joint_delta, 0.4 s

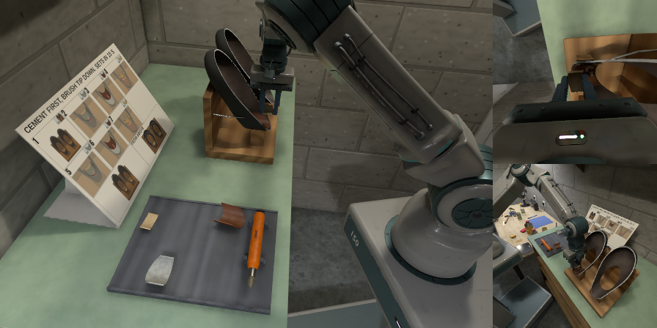R joints 26 50 -61 100 49 62 2, 264 -476 145, -1 1 -100, 96 -28 -1, 26. Torso joints 554. Camera 500 311 665, -17 -73 -66, -98 19 4

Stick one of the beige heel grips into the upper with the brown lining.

R510510505483505503512495
